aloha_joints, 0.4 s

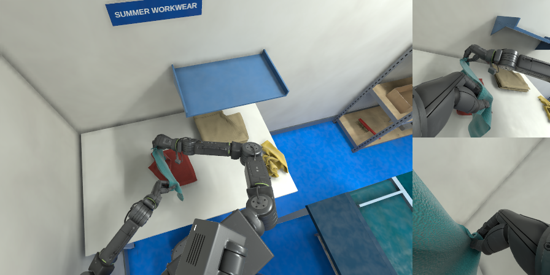R joints 54 41 -71 93 19 -15 47, 629 -66 196, 48 38 -79, 62 48 62, 1, tips 17 26 105, 18 40 105, 6 39 106, -11 38 102, -23 47 92. L joints 39 43 -57 134 46 -54 91, 385 -24 246, -24 -79 -56, -97 17 18, 0, tips 14 -34 105, 19 -48 107, 4 -43 107, -10 -38 102, -23 -40 92. Torso joints 791. Base. Camera 119 49 1214, 35 -32 -88, -59 -80 6
[0.682, 0.759, -0.995, 2.341, 0.809, -0.939, 1.597, 0.00, 0.014, -0.034, 0.105, 0.019, -0.048, 0.107, 0.004, -0.043, 0.107, -0.010, -0.038, 0.102, -0.023, -0.040, 0.092, 0.948, 0.712, -1.246, 1.620, 0.324, -0.254, 0.816, 0.01, 0.017, 0.026, 0.105, 0.018, 0.040, 0.105, 0.006, 0.039, 0.106, -0.011, 0.038, 0.102, -0.023, 0.047, 0.092, 0.791, 0.000, 0.000, 0.000]

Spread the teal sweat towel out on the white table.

[0.682, 0.760, -0.996, 2.343, 0.812, -0.935, 1.591, 0.00, 0.015, -0.052, 0.098, 0.017, -0.032, 0.101, 0.004, -0.034, 0.103, -0.010, -0.039, 0.102, -0.023, -0.041, 0.092, 0.948, 0.710, -1.245, 1.616, 0.321, -0.253, 0.815, 0.00, 0.015, 0.052, 0.095, 0.015, 0.026, 0.098, 0.004, 0.031, 0.102, -0.011, 0.038, 0.102, -0.023, 0.046, 0.091, 0.791, 0.000, 0.000, 0.000]
